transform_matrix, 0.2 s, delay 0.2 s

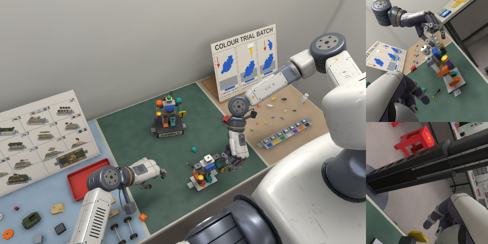R 321 -60 149, 1 46 -89, -100 1 -1, 18, tips 16 23 124, 15 69 126, 7 43 72, -10 41 63, -22 40 57. L 383 203 153, 2 -26 -97, -9 96 -26, 25, tips 14 -19 124, 15 -75 125, 6 -43 74, -10 -40 66, -21 -39 59. Base. Camera 40 340 960, 51 -34 -79, -50 -87 5
right matrix: -0.005 -1.000 0.013 0.321 -0.889 0.010 0.457 -0.060 -0.458 -0.009 -0.889 0.149; gripper: 0.018; thumb: 0.016 0.023 0.124; index: 0.015 0.069 0.126; middle: 0.007 0.043 0.072; ring: -0.010 0.041 0.063; little: -0.022 0.040 0.057
left matrix: -0.995 -0.093 0.023 0.383 -0.096 0.962 -0.256 0.203 0.002 -0.257 -0.966 0.153; gripper: 0.025; thumb: 0.014 -0.019 0.124; index: 0.015 -0.075 0.125; middle: 0.006 -0.043 0.074; ring: -0.010 -0.040 0.066; little: -0.021 -0.039 0.059
base: 0.000 0.000 0.000

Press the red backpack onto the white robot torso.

right matrix: -0.004 -1.000 0.011 0.320 -0.889 0.009 0.457 -0.063 -0.457 -0.008 -0.889 0.156; thumb: 0.015 0.021 0.124; index: 0.015 0.072 0.126; middle: 0.006 0.043 0.073; ring: -0.010 0.041 0.065; little: -0.021 0.040 0.059
left matrix: -0.995 -0.093 0.023 0.384 -0.096 0.962 -0.256 0.203 0.001 -0.257 -0.966 0.153; thumb: 0.015 -0.019 0.124; middle: 0.006 -0.044 0.074; ring: -0.010 -0.041 0.066
